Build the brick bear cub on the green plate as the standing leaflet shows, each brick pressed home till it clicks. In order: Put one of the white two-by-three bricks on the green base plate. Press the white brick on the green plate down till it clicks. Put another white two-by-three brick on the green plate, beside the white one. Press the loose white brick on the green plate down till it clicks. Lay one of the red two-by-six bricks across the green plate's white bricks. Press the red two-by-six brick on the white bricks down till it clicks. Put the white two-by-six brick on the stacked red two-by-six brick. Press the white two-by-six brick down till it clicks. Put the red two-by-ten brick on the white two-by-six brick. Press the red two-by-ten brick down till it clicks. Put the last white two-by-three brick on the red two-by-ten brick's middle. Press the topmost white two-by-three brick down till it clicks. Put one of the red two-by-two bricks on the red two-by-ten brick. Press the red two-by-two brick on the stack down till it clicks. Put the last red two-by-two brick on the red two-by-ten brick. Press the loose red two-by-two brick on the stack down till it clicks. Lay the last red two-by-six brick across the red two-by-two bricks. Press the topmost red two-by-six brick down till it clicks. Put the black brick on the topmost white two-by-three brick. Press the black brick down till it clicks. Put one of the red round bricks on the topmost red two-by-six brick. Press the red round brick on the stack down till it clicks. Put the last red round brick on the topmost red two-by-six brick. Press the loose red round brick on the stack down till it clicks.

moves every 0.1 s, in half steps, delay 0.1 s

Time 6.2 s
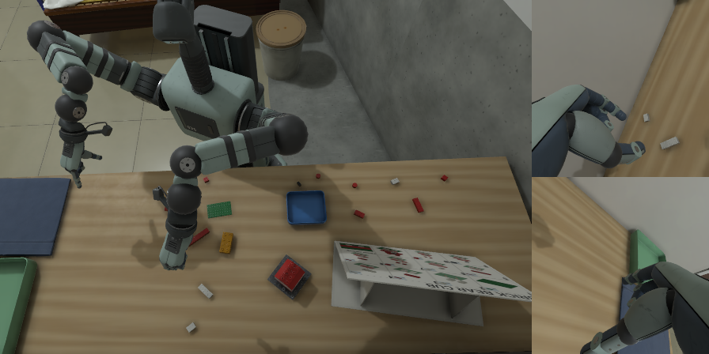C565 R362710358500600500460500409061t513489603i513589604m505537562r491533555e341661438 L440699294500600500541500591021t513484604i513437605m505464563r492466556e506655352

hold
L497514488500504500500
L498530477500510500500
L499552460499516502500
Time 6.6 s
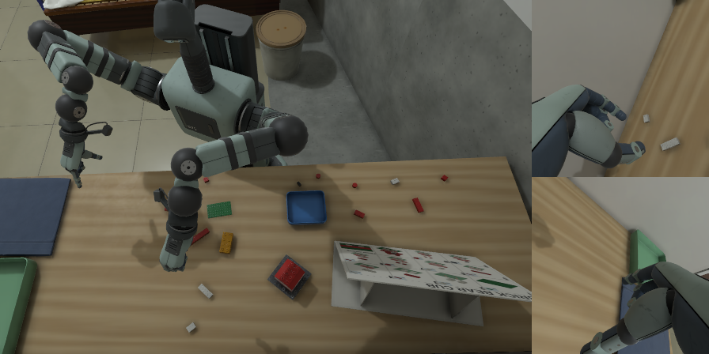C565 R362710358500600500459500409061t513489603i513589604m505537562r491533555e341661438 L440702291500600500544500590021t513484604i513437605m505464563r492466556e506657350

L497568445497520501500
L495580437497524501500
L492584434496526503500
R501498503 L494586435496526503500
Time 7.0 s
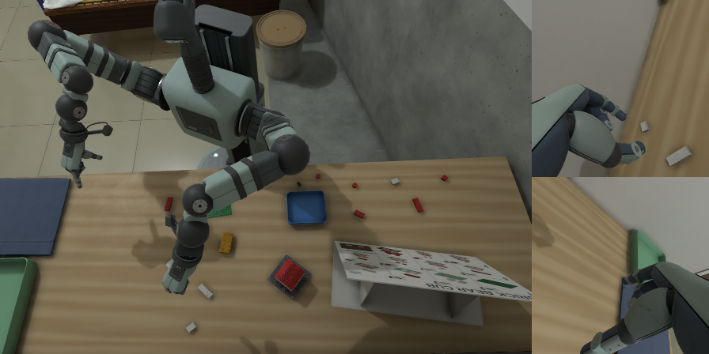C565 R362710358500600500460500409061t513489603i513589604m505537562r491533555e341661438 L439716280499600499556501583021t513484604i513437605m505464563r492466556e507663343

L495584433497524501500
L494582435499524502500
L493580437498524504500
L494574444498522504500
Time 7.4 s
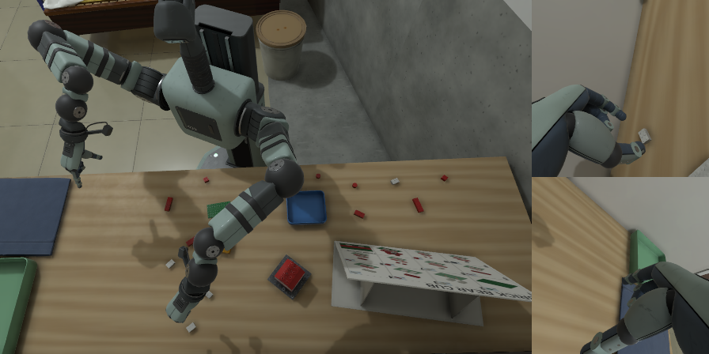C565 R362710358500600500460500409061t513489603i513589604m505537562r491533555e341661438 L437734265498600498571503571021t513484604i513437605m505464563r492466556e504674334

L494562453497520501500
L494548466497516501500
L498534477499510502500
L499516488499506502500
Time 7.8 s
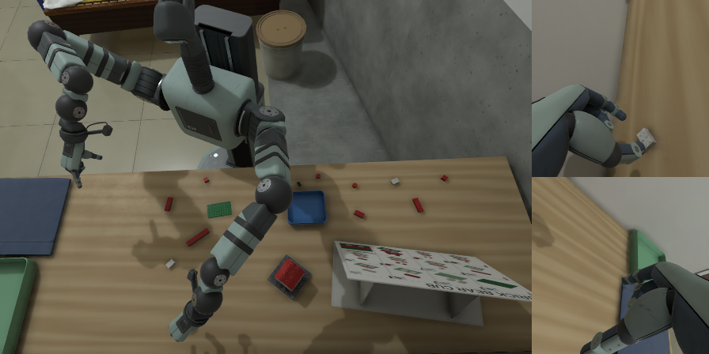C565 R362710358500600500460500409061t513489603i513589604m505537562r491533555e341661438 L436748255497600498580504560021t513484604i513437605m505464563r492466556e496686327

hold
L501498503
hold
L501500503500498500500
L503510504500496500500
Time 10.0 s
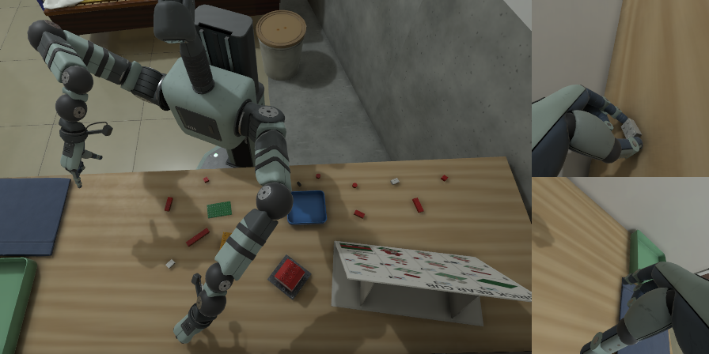C565 R362710358500600500460500409061t513489603i513589604m505537562r491533555e341661438 L436756255496600497578505562012t513477605i513443606m505464562r492466555e498690326

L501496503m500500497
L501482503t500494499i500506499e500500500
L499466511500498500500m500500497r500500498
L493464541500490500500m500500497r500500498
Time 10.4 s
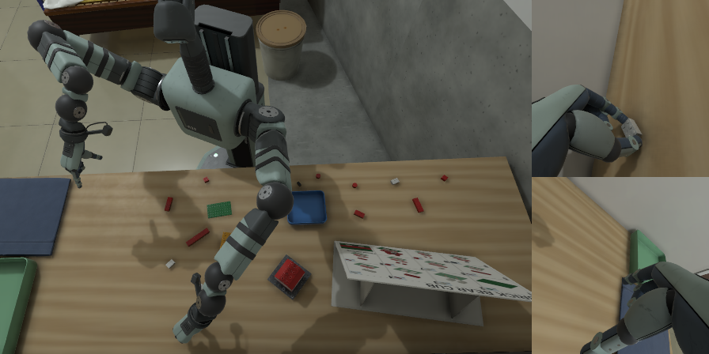C565 R362710358500600500460500409061t513489603i513589604m505537562r491533555e341661438 L436753255496600497578505562010t513476605i513444605m505464559r492466553e498690326

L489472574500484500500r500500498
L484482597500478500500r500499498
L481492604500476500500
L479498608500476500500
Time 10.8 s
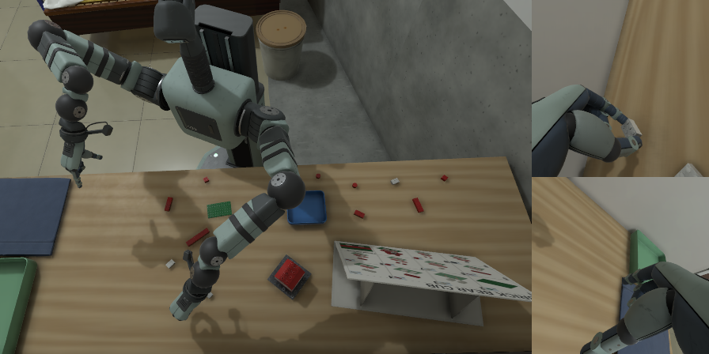C565 R362710358500600500460500409061t513489603i513589604m505537562r491533555e341661438 L433748271496600496569505572010t513476605i512444605m505464557r492466550e505682330

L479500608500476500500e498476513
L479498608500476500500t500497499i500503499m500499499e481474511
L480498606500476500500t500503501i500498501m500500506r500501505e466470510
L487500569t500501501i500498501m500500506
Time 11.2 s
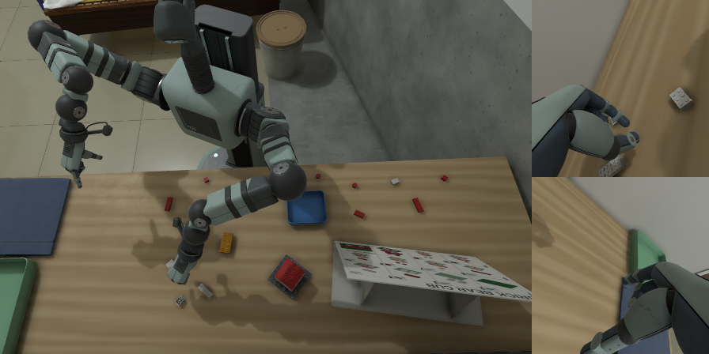C565 R362710358500600500460500409061t513489603i513589604m505537562r491533555e341661438 L429748294497600495555506583002t513471603i513449604m505463556r492465550e505676333

Lt500498500i500502500m500500503r500500503
Lt500502500i500500501m500500502r500500502
L503500499500500500500t500503500i500499500m500500501
L503498490500502500500t500507500i500494500
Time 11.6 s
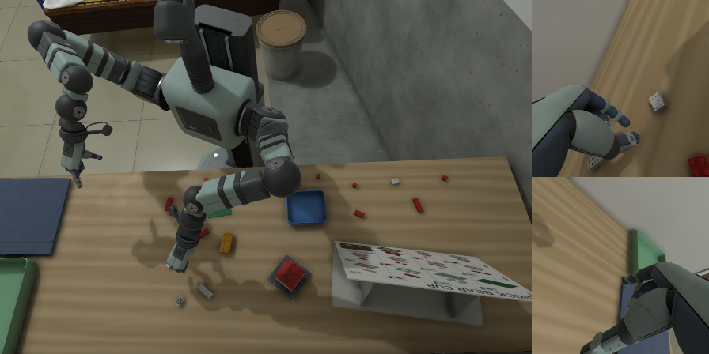C565 R362710358500600500460500409061t513489603i513589604m505537562r491533555e341661438 L428749299497600495552506585005t513473604i513447605m505464562r492466555e502674334

L501494474500504500500t500509500i500492500
L500494449500508500500t500509500i499491500
L500494427500512500500
L499492420502514501500
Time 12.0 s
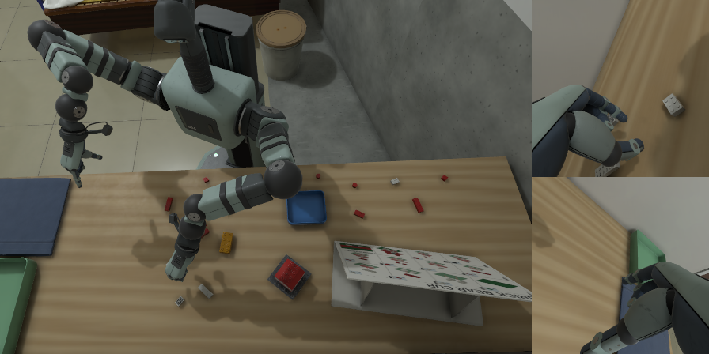C565 R362710358500600500460500409061t513489603i513589604m505537562r491533555e341661438 L427748291497600495555506583018t513482604i513439605m505464562r492466555e503675333

L501492425502514501500
L502498441500510500500
L500504458500506500500
L500504478500504500500
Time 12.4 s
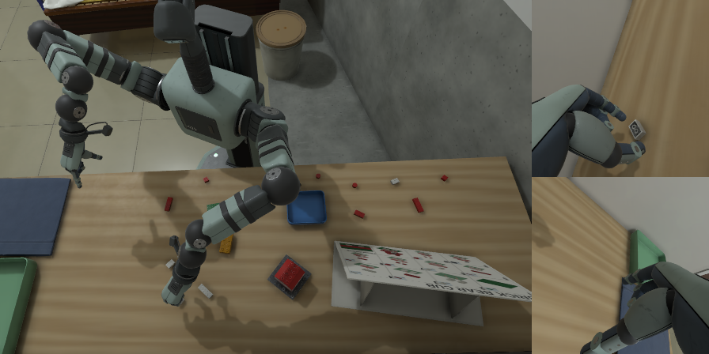C565 R362710358500600500460500409061t513489603i513589604m505537562r491533555e341661438 L427747276497600497562505578021t513484604i512437605m505464562r492466556e501679331

hold
hold
L503498499504500506500
L504498495509500513500
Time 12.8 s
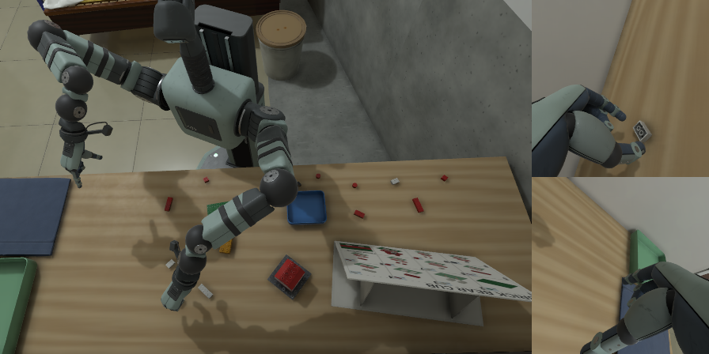C565 R362710358500600500460500409061t513489603i513589604m505537562r491533555e341661438 L427748274495600498563505577021t513484604i512437605m505464562r492466556e501680330

L510498494516500521500
L513498491522500528500
L514500489526500533500
L512500488526500533500
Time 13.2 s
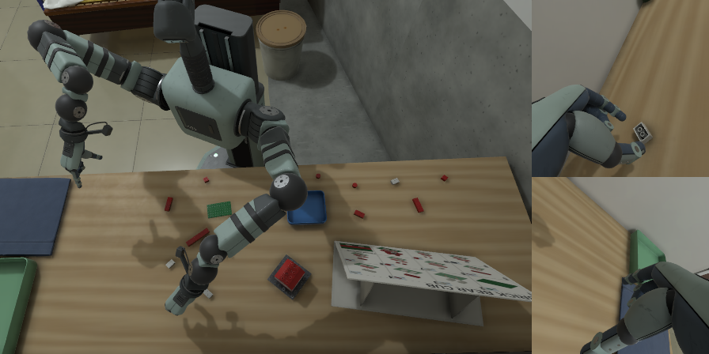C565 R362710358500600500460500409061t513489603i513589604m505537562r491533555e341661438 L429748273477596513563505578021t513484604i512437605m505464562r492466556e508686329

L511502490524500529500
L509502491521500526500
L508506493517500519500
L508508493511500514500
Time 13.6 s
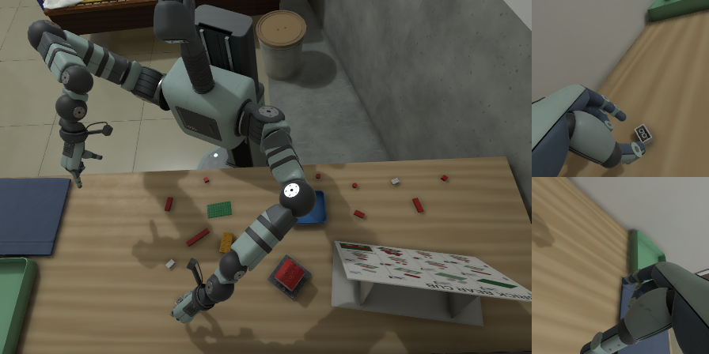C565 R362710358500600500460500409061t513489603i513589604m505537562r491533555e341661438 L430748271459587527562504578021t513484604i512437605m505464562r492466556e512693328

hold
L502500501501500503500
hold
hold
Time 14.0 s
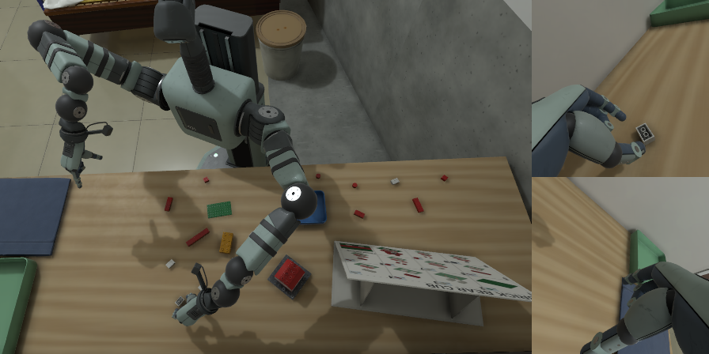C565 R362710358500600500460500409061t513489603i513589604m505537562r491533555e341661438 L431749270457585529562505578021t513484604i512437605m505464562r492466556e513695327

L494502504
L486508506
L480512510
L480516510
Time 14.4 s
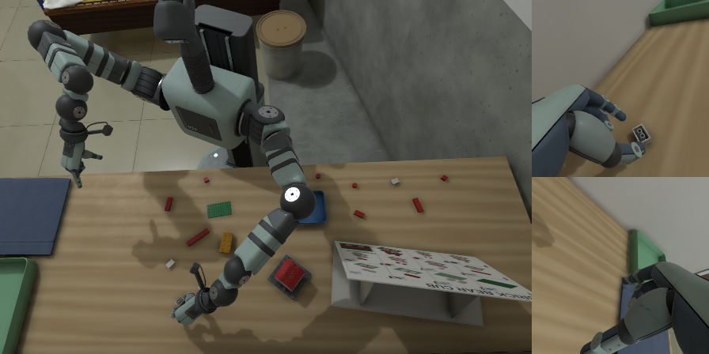C565 R362710358500600500460500409061t513489603i513589604m505537562r491533555e341661438 L428751271457585529562504579021t513484604i512437605m505464562r492466556e511696327

L486518506
L496518505
L501516503e497514496
L501512503e499514497
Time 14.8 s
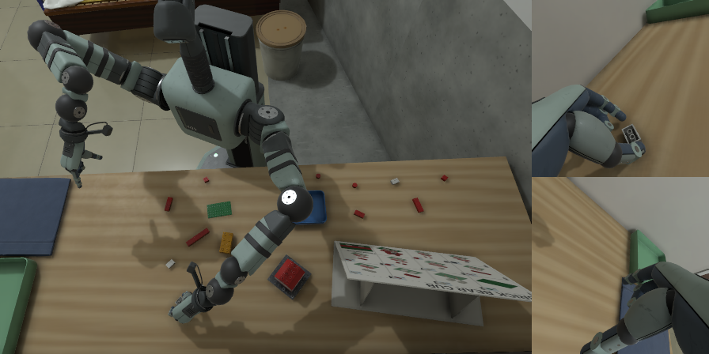C565 R362710358500600500460500409061t513489603i513589604m505537562r491533555e341661438 L426754272457585529562504578021t513484604i512437605m505464562r492466556e510697326

Le497512496
hold
Lt500501500
hold
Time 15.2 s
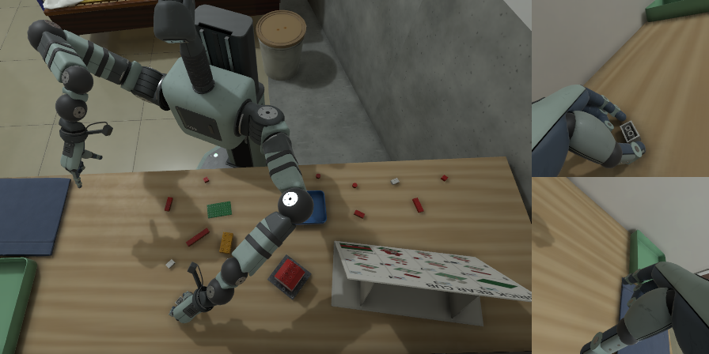C565 R362710358500600500460500409061t513489603i513589604m505537562r491533555e341661438 L426756272457585529562504578021t513484604i512437605m505464562r492466556e511699326

hold
L500500500
Lt500499500i500501500
Lt500496500i500504500
hold
Lt499496500i500504500
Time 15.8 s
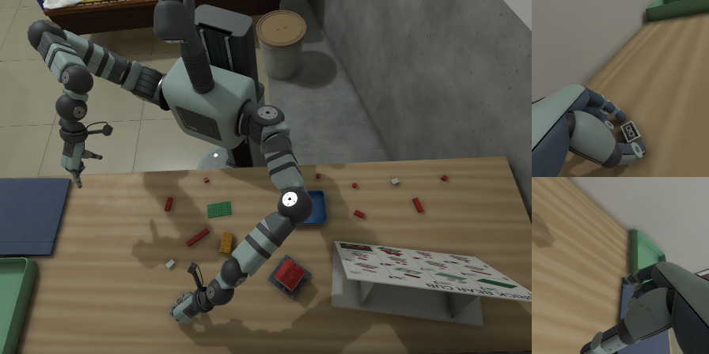C565 R362710358500600500460500409061t513489603i513589604m505537562r491533555e341661438 L426756271457585529562505578020t513484604i512438605m505464562r492466556e510699326

Lt499496500i500504500
Li500504500
Lt499496500i500504500
Lt499496500
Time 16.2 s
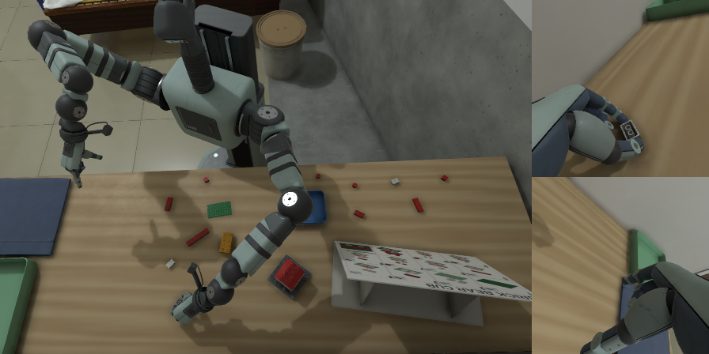C565 R362710358500600500460500409061t513489603i513589604m505537562r491533555e341661438 L426756272457585529562504578014t513480604i513443605m505464562r492466556e510699326

Lt499499500
Lt500498499i501503499m500500499r500500498
L501500503499500497500t500496499i501505499m500500498
L501492503494500490500r500500498
L498484504485500481500i500503500m500500498r500500498
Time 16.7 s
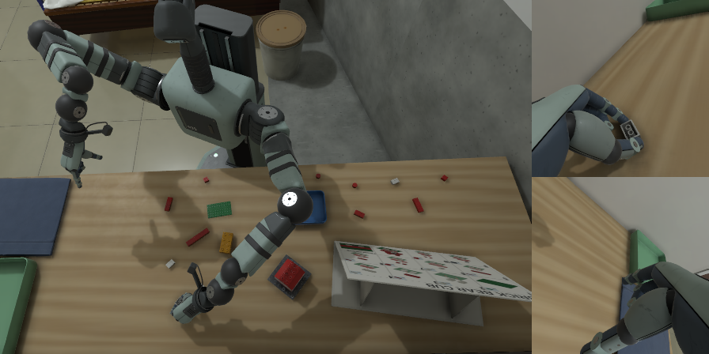C565 R362710358500600500460500409061t513489603i513589604m505537562r491533555e341661438 L426756272457586529562504579012t514479604i513445605m505464561r492466554e510699326

L495482506475500473500m500500498r500499498
L494488508472500466500
L495490506468500465500
L495494506469500463500
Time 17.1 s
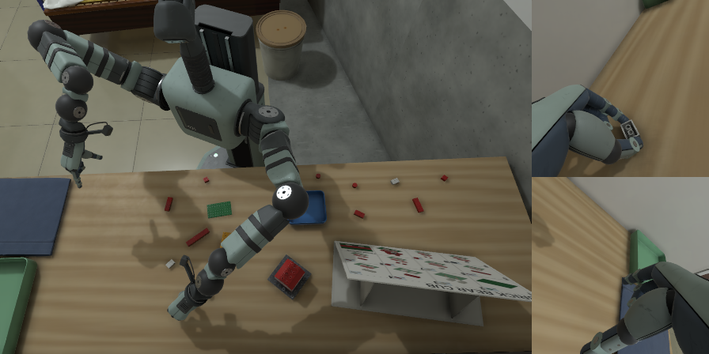C565 R362710358500600500460500409061t513489603i513589604m505537562r491533555e341661438 L426754272474595515562505578011t513478604i513445606m506464559r492465552e506691327

L495496506469500463500
L495498506469500463500
L494498508469500463500
L494498508469500463500
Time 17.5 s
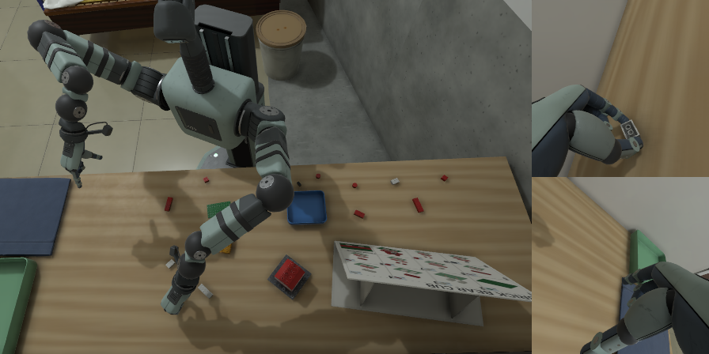C565 R362710358500600500460500409061t513489603i513589604m505537562r491533555e341661438 L426753272504599490564505577011t513478604i513445606m506464559r492465552e493680329

L495498506469500463500
L495500506469500463500
L494502508469500463500e427496514
L495502506470500466500
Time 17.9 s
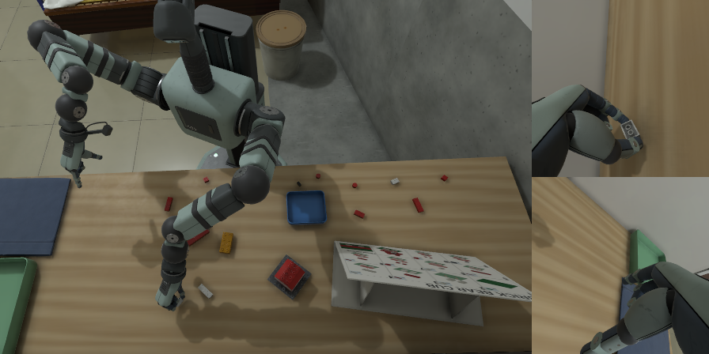C565 R362710358500600500460500409061t513489603i513589604m505537562r491533555e341661438 L426753272528592471565505576011t513478604i513445606m506464559r492465552e482677332

L497508505475500470500
L497514505481500475500
L498512504486500482500
L501508503490500489500
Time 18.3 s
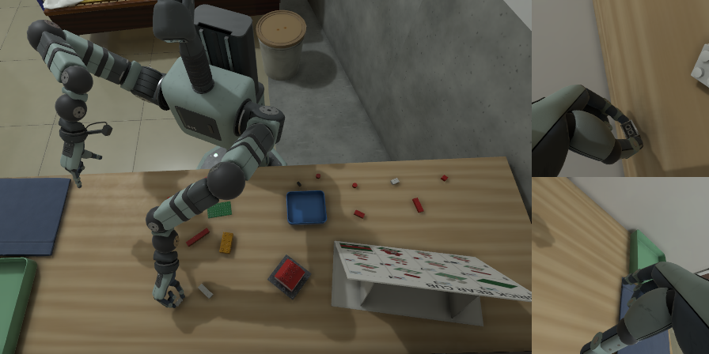C565 R362710358500600500460500409061t513489603i513589604m505537562r491533555e341661438 L425754273547576455566504575011t513478604i513445606m506464559r492465552e468678335

L501504503494500495500
hold
L502498501500500500500
hold
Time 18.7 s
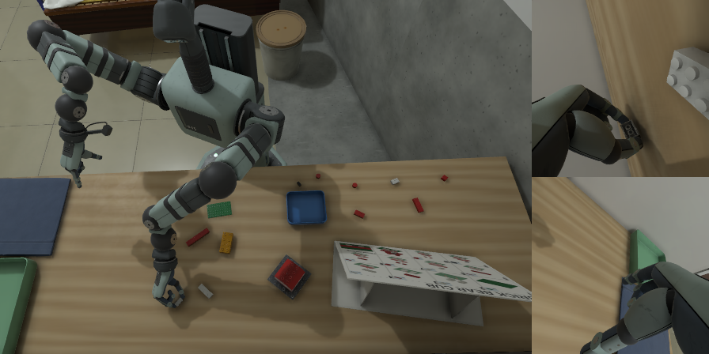C565 R362710358500600500460500409061t513489603i513589604m505537562r491533555e341661438 L425755273551571451566504575011t513478604i513445606m506464559r492465552e464680336

hold
L504502502
L504504502
hold
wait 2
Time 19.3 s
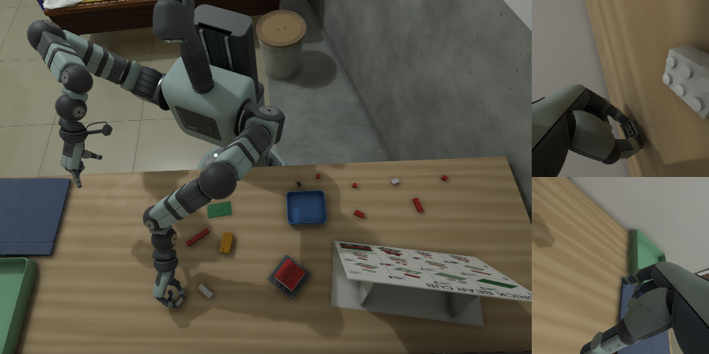C565 R362710358500600500460500409061t513489603i513589604m505537562r491533555e341661438 L425756273551571451566504575011t513478604i513445606m506464559r492465552e464680336

hold
hold
L503500499
hold
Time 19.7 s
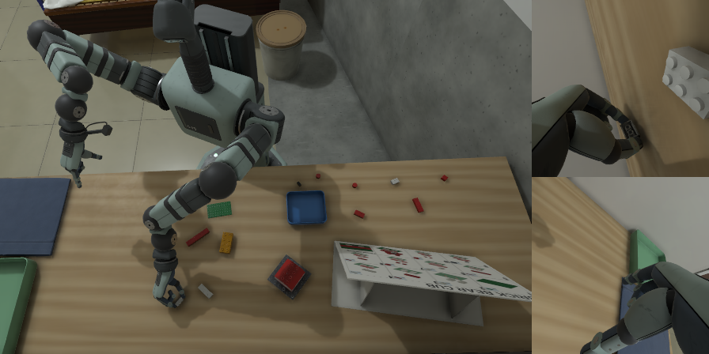C565 R362710358500600500460500409061t513489603i513589604m505537562r491533555e341661438 L425756273551571451566504575011t513478604i513445606m506464559r492465552e464680336

hold
hold
Lt500498500i500502500
Lt501500500i500501500
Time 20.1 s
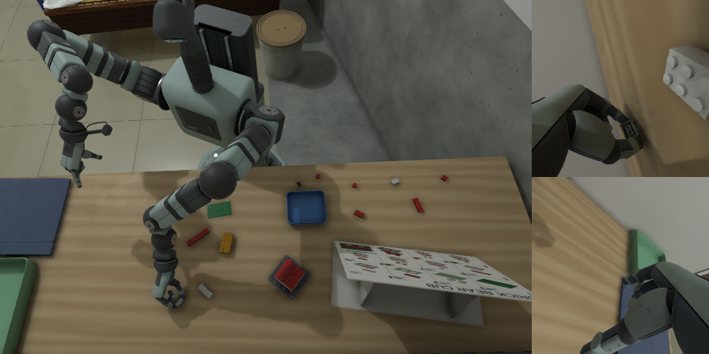C565 R362710358500600500460500409061t513489603i513589604m505537562r491533555e341661438 L425756272551571451566504575011t513478604i513445606m506464559r492465552e464680335

Lt500501500i500499500
hold
Lt500501500i500498500
Lt500502500
